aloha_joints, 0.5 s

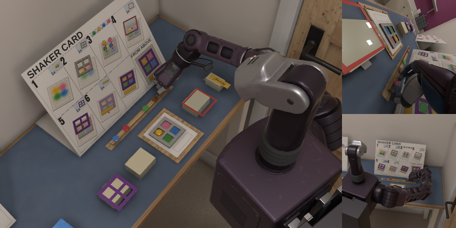R joints 53 30 -59 51 102 -64 -111, 579 -145 17, 35 11 -93, -26 97 1, 7, tips 15 25 90, 15 52 91, 5 37 55, -8 34 50, -18 33 45. Torso joints 720. Base. Camera -141 367 1150, 45 -34 -82, -60 -80 0
[0.927, 0.525, -1.024, 0.886, 1.777, -1.117, -1.945, 0.09, 0.015, 0.025, 0.090, 0.015, 0.052, 0.091, 0.005, 0.037, 0.055, -0.008, 0.034, 0.050, -0.018, 0.033, 0.045, 0.720, 0.000, 0.000, 0.000]

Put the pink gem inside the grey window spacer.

[0.847, 0.686, -1.129, 1.403, 1.662, -0.950, -1.565, 0.05, 0.015, 0.027, 0.089, 0.016, 0.049, 0.090, 0.005, 0.037, 0.056, -0.008, 0.035, 0.050, -0.018, 0.034, 0.046, 0.720, 0.000, 0.000, 0.000]
